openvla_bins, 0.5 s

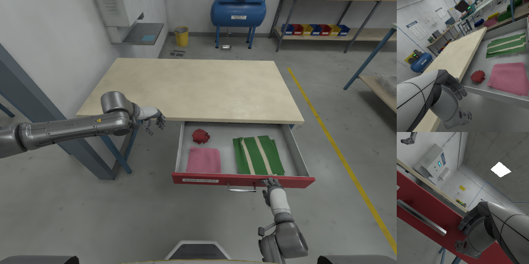R 298 252 741, 2 -1 100, 3 -100 -1, 22, tips 15 31 134, 25 71 135, 6 67 134, -11 72 132. L -192 -12 751, 0 63 77, -68 57 -46, 35, tips 14 -25 134, 25 -76 135, 7 -77 135, -11 -77 131. Base. Head 0 50. Camera 1485, 0 -64 -77

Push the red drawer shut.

132 76 182 128 128 128 64 128 128 128 128 128 128 129 131 129 128 128 128 128 128 128 128 128 128 88 128 128 128 128 128 128 128 128 128 128 128 128 128 128 128 128 128
